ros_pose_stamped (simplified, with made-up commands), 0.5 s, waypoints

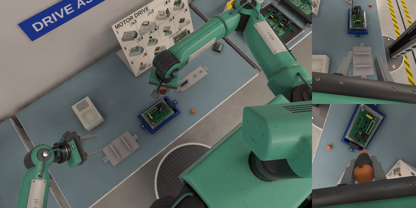R 449 -33 210, 1 1 -100, 77 64 1, 32. L 426 312 223, -13 -72 -68, -98 18 -1, 48. Base. Camera 174 228 1064, 27 -22 -94, -62 -79 1
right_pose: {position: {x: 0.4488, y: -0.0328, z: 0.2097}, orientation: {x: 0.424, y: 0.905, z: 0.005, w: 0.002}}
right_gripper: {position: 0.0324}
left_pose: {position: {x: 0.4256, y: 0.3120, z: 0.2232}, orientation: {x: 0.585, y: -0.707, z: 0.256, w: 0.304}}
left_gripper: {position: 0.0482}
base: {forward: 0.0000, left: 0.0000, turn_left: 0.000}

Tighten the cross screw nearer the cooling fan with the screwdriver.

right_pose: {position: {x: 0.4497, y: -0.0346, z: 0.2039}, orientation: {x: 0.834, y: 0.552, z: 0.004, w: 0.003}}
right_gripper: {position: 0.0125}
left_pose: {position: {x: 0.4260, y: 0.3119, z: 0.2231}, orientation: {x: 0.585, y: -0.707, z: 0.256, w: 0.304}}
base: {forward: 0.0000, left: 0.0001, turn_left: 0.000}
